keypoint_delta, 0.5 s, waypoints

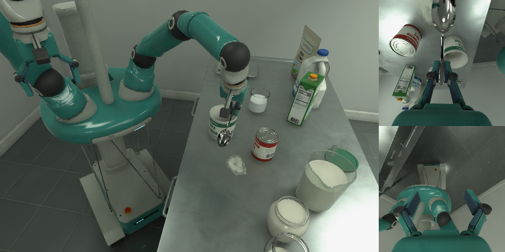R -327 331 514, 0 100 0, -83 0 -56, 96. L 146 486 629, 14 94 32, -91 0 40, 10. Camera 667, 1 66 75, 100 -1 0

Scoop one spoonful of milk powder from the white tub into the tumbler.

R500500500500500500500500500 L507476573531468553522468555
